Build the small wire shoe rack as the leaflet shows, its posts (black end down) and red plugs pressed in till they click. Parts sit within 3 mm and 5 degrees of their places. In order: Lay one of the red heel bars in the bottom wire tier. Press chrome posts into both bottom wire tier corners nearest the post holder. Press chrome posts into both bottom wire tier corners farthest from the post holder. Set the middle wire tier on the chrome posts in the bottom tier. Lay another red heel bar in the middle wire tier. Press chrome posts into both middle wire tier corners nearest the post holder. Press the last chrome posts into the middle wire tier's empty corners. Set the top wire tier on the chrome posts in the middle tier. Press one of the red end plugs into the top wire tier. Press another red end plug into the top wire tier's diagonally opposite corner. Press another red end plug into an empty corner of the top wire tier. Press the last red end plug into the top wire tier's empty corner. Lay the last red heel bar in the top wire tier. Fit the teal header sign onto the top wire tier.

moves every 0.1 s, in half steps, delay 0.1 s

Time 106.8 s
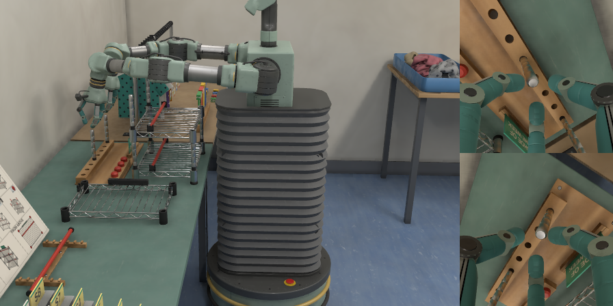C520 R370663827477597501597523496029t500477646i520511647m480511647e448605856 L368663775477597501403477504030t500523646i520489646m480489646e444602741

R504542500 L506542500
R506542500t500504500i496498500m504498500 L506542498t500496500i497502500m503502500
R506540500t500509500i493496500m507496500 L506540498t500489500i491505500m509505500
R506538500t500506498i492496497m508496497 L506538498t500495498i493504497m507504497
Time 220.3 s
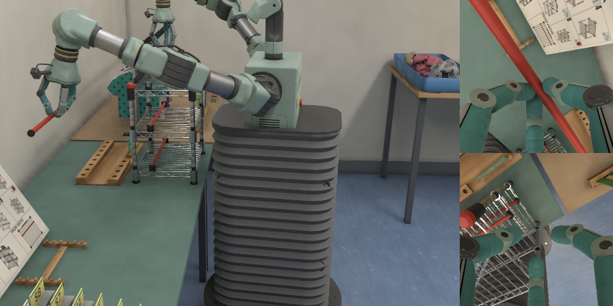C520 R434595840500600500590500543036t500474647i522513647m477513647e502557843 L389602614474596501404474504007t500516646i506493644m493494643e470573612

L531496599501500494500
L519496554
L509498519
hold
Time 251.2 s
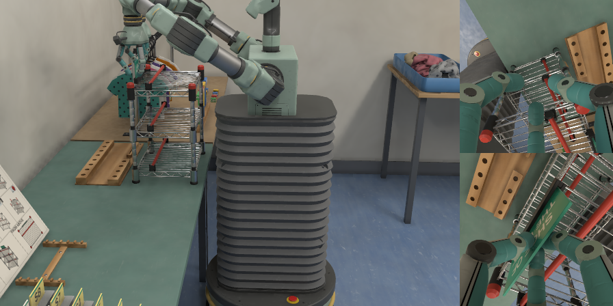C520 R418601778500600500600500496005t500488647i509506647m492505647e465557829 L426595707500600500400500492030t500523647i520489647m480488647e474558660

Ri496497500
Ri495497500
Rt500512494i487493491m514492490
Rt500525485i471484474m530483473
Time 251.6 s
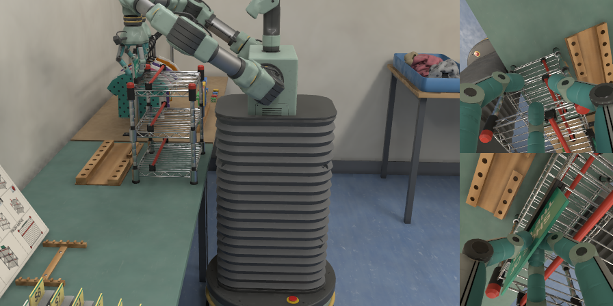C520 R418601778500600500600500496001t500488646i506503647m494503647e465557829 L426595707500600500400500492030t500523647i520489647m480488647e474558660

Rt500535473i462478454m540477453
Rt500534473i462478454m540477452
hold
hold
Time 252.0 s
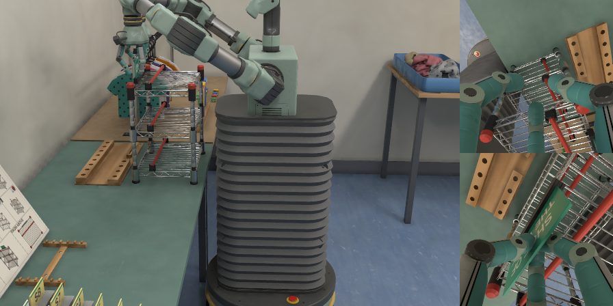C520 R418601778500600500600500496000t500490645i505503645m496503646e465557829 L426595707500600500400500492030t500523647i520489647m480488647e474558660

hold
Rt500518489i477487481m524486480
Rt500500501i499500500m501500500
Rt500499500i501501500m499501500
Rt500498499i502501499m498501499
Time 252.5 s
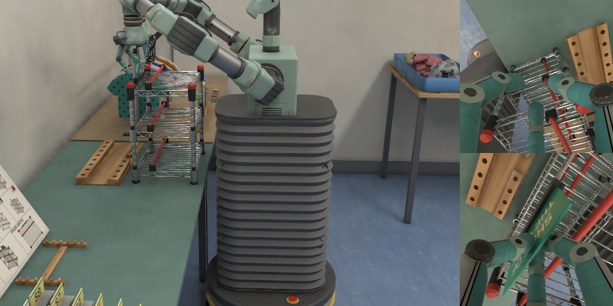C520 R418601778500600500600500496001t500489646i506504646m494504647e465557829 L426595707500600500400500492030t500523647i520489647m480488647e474558660

Rt500497499i502501499m498501499
Rt500492500i508504500m491505500
Rt500490501i509505501m490505501
Rt500495501
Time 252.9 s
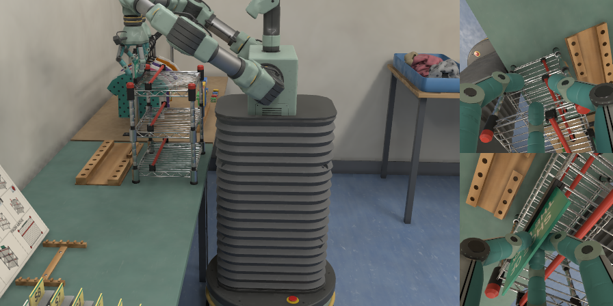C520 R418601778500600500600500496013t500482646i511507646m489507646e465557829 L426595707500600500400500492030t500523647i520489647m480488647e474558660

Rt500500501m496502500
hold
hold
hold
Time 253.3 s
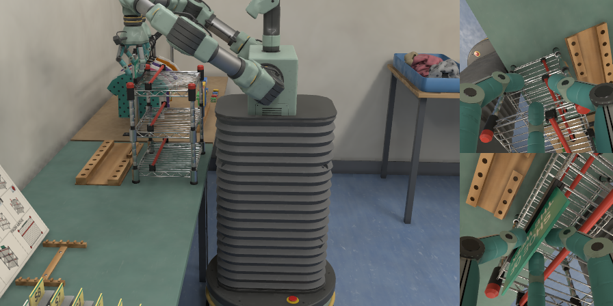C520 R418601778500600500600500496023t500480647i517510647m483510646e465557829 L426595707500600500400500492030t500523647i520489647m480488647e474558660

R504484502
R504468502
R504450502
R506440504
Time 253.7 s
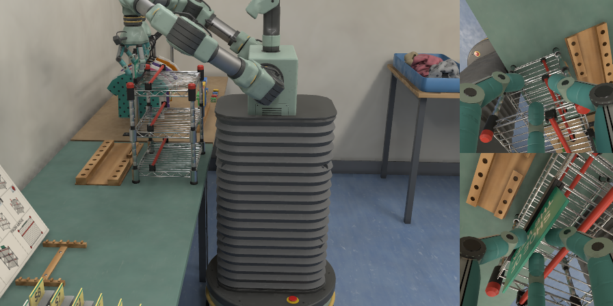C520 R418599778500600500600500496023t500480647i517510647m483510646e466555828 L426595707500600500400500492030t500523647i520489647m480488647e474558660

R516438518
R530440538
R550456566
R566472586
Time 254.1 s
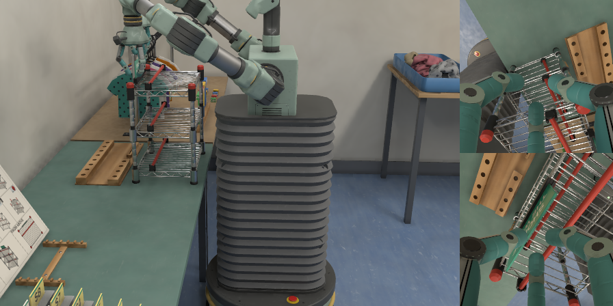C520 R420589781500600500600500495023t500480647i517510647m483510646e471549830 L426595707500600500400500492030t500523647i520489647m480488647e474558660

R577486600
R579492604
R577494600
R573494592
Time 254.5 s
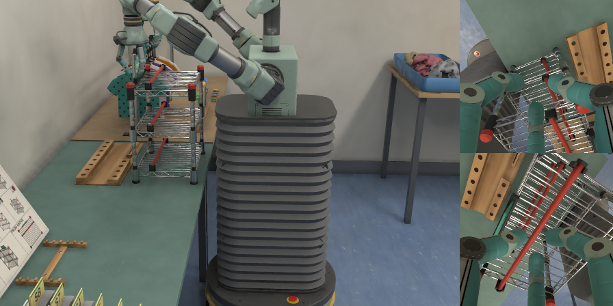C520 R432587797499600500600501496023t500480647i517510647m483510646e479548849 L427595707500600500400500492030t500523647i520489647m480488647e474558660

R560494574
R546494556
R526496532
R514498516
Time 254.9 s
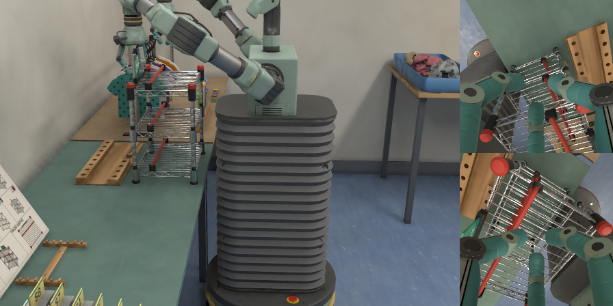C520 R441586808499600500600501496023t500480647i517510647m483510646e485548859 L427595707500600500400500492030t500523647i520489647m480488647e474558660

hold
hold
hold
hold
